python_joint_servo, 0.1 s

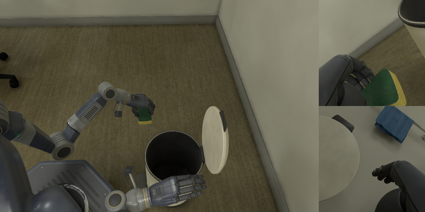R joints 95 63 -140 135 -59 -93 100, 395 -352 472, 69 -49 -53, 43 -31 85, 96, tips 15 -12 123, 21 106 124, 4 106 125, -13 107 122, -28 104 102. L joints -21 28 16 85 17 -71 -34, 578 41 320, 16 -10 -98, -77 61 -19, 46, tips 16 -14 125, 21 -75 125, 4 -74 125, -12 -71 122, -27 -71 109. Torso joints 23. Camera 139 -441 1230, 46 40 -79, 68 -74 1
right.servo_j([1.666, 1.107, -2.440, 2.350, -1.022, -1.627, 1.738])
right.gripper.move(0.096)
right.move_thumb(0.015, -0.012, 0.123)
right.move_index(0.021, 0.106, 0.124)
right.move_middle(0.004, 0.106, 0.125)
right.move_ring(-0.013, 0.107, 0.122)
right.move_little(-0.028, 0.104, 0.102)
left.servo_j([-0.370, 0.496, 0.278, 1.483, 0.303, -1.238, -0.589])
left.gripper.move(0.046)
left.move_thumb(0.016, -0.014, 0.125)
left.move_index(0.021, -0.075, 0.125)
left.move_middle(0.004, -0.074, 0.125)
left.move_ring(-0.012, -0.071, 0.122)
left.move_little(-0.027, -0.071, 0.109)
torso.move(0.023)

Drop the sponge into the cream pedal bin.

left.servo_j([-0.367, 0.579, 0.250, 1.511, 0.372, -1.387, -0.633])
left.gripper.move(0.032)
left.move_thumb(0.015, -0.019, 0.124)
left.move_index(0.021, -0.073, 0.125)
left.move_middle(0.004, -0.073, 0.126)
left.move_ring(-0.012, -0.068, 0.122)
left.move_little(-0.027, -0.072, 0.109)
